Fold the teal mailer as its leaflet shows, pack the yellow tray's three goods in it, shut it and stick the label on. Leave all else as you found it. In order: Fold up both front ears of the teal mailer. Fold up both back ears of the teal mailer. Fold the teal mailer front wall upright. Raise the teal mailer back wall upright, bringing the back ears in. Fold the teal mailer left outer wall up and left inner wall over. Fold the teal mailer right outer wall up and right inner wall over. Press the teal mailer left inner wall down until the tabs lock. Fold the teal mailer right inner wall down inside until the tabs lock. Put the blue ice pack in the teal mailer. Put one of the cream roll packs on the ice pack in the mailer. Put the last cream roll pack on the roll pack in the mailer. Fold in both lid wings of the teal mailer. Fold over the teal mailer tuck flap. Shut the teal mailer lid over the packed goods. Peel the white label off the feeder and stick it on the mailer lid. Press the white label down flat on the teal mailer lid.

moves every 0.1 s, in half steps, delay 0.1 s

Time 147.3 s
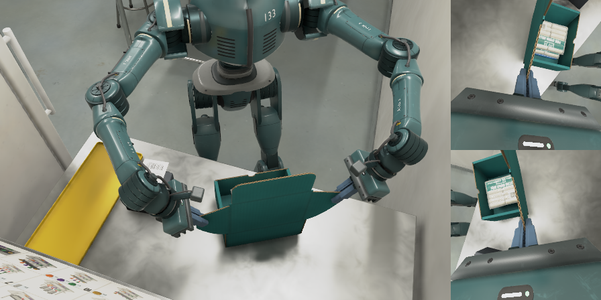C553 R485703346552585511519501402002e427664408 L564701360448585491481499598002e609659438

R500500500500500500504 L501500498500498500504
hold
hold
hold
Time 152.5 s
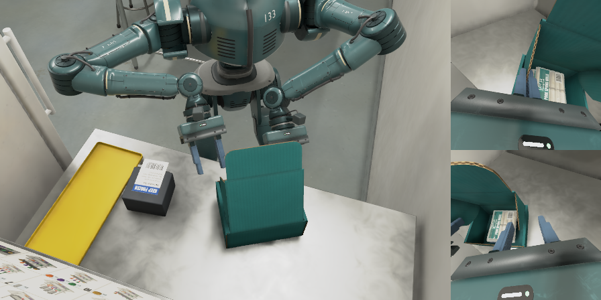C553 R488696378525565429410488457050e400656427 L543711381519552417403498476002e591636435

R480462483513470519500
R482462480513470519500e487474518
R487462476513470519500e501472506
R491466471513470519500
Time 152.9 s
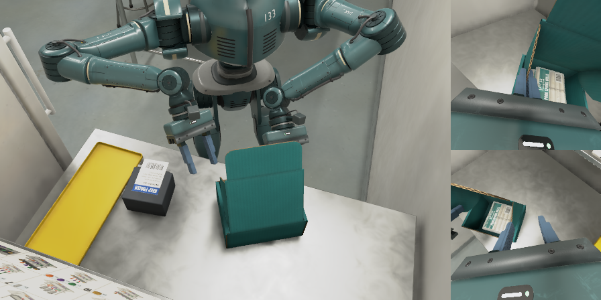C553 R484688373530576442425482437050e397650430 L543711381519552417403497476002e591636435

R496468468513470519500
R501470464513470519500
R508476461512468521500
R512480462510468520500
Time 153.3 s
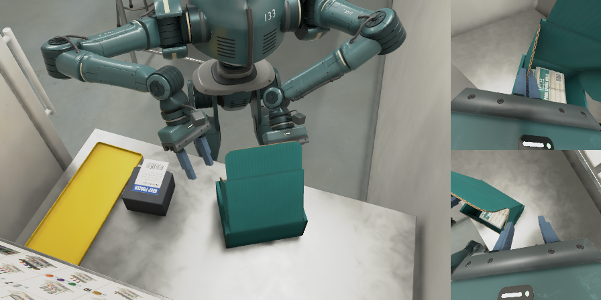C553 R484682365530585457444479420050e403646426 L543711381519552417403498476002e591636435

R517480463512470518500
R526484467513472519500
R536488474512470521500
R544492487510470520500
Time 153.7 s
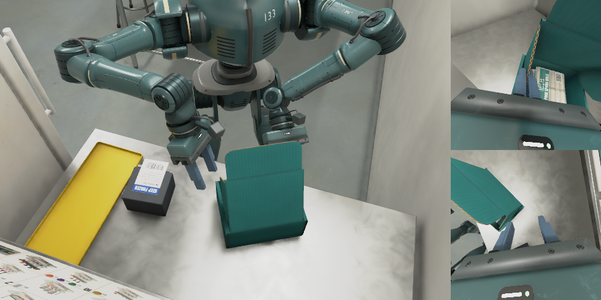C553 R490678358525593472467481408050e417642417 L543711381519552417403498476002e591636435

R547496499512470518500
R547500506512470518500
R548502512512470521500
R547504516512472521500
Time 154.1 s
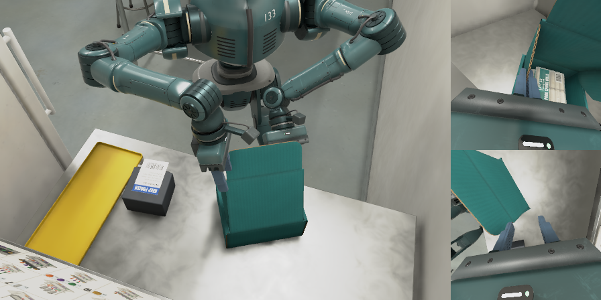C553 R500678359516598486491487401050e433639411 L543711381519552417403498476002e591636435

R549506518512472518500
R547506516512472518500
R546506518513470519500
R536506516510478514500
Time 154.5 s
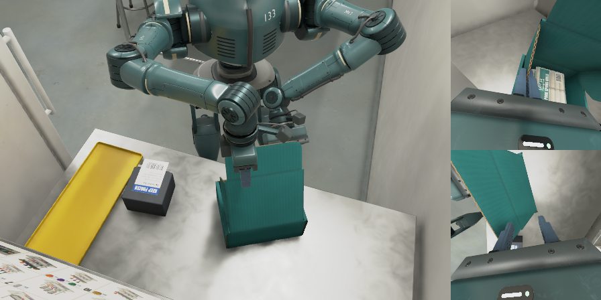C553 R511679363503600498515498401050e450638408 L543711381519552417403498476002e591636435

R517502507504490508500
hold
hold
hold
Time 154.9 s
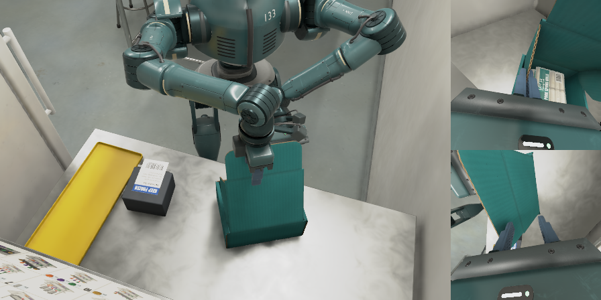C553 R513679364499600500519500402050e454638408 L543711381519552417403498476002e591636435

hold
hold
R498500499
hold
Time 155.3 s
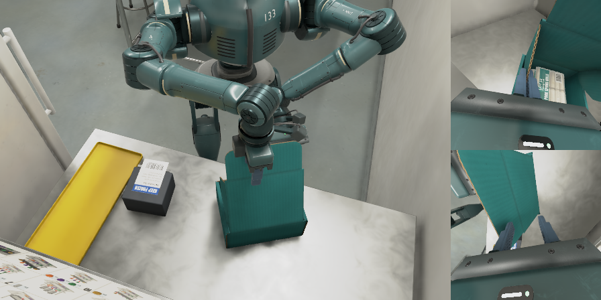C553 R513679364500600500519500402050e454638408 L543711381519552417403498476002e591636435

hold
hold
R495500514
R494502530e472490505
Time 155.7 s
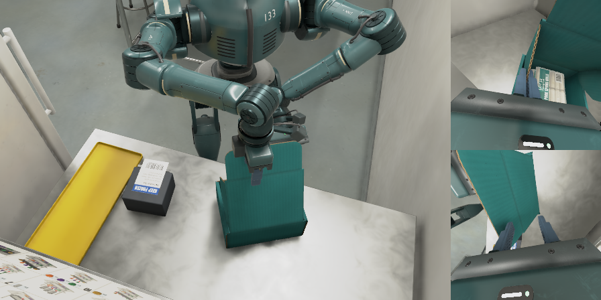C553 R512679365500600500519500402050e452637408 L543711381519552417403498476002e591636435

R492512539
R491522540
R493528537496498499500
R493532534490498497500
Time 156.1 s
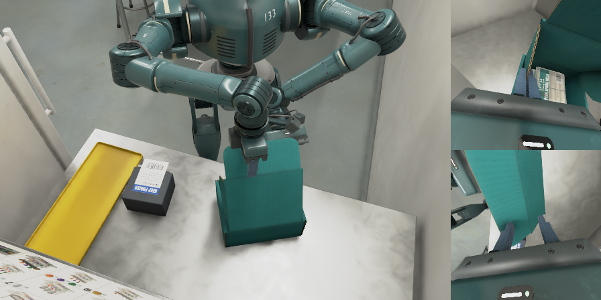C553 R511683373500600498519498402050e445637409 L543711381518551416403497477002e591636435

R493536527490500497500
R496538517494500498504
R499540504 L502498497
R501538498503500502510
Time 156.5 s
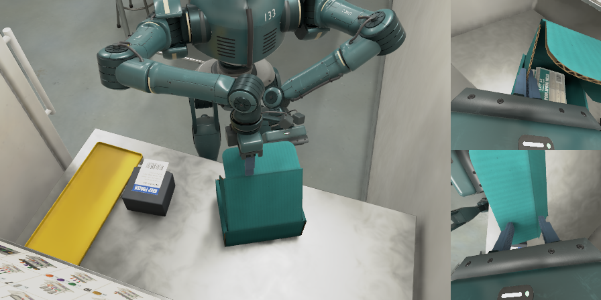C553 R510690376502600492519492402054e439639409 L543711381518551416403497477002e591636435

R502534494512500504500
R501528496519498504500
R501526496519500504500
R501524496519500504506 L503498500500498500513
